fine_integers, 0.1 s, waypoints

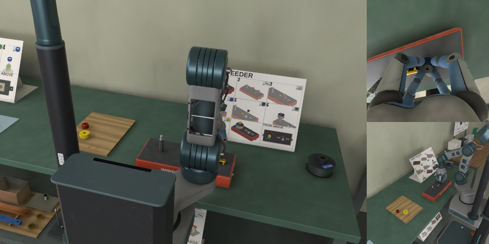R 415 -86 87, 0 0 -100, -89 -45 0, 28, tips 0 -24 157, 24 0 157, 0 23 157, -23 0 156. Base. Camera -602 -228 816, 83 20 -52, 25 -97 5
41538,-8551,8743,-26719,16491,48,2789,0,-2380,15696,2366,0,15653,0,2309,15696,-2331,0,15649,0,0,0

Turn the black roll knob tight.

41488,-8476,8793,-29351,11172,52,3111,0,-2491,15698,2542,0,15748,0,2525,15697,-2533,0,15747,-3,-1,10
